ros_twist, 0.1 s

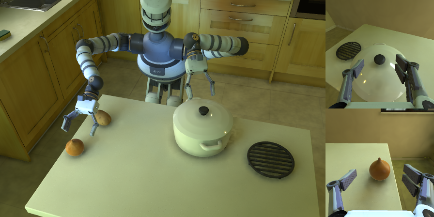R 726 -142 71, 90 0 -44, 0 -100 0, 111. L 516 325 206, 74 35 -58, 43 -90 0, 80. Camera 1428 448 945, -71 -22 -67, -28 96 -2

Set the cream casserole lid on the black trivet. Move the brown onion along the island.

right_twist: {linear: {x: 0.114, y: 0.002, z: -0.081}, angular: {x: 0.00, y: 0.00, z: 0.00}}
right_gripper: {position: 0.111}
left_twist: {linear: {x: 0.083, y: 0.042, z: -0.087}, angular: {x: 0.00, y: 0.00, z: 0.00}}
left_gripper: {position: 0.080}
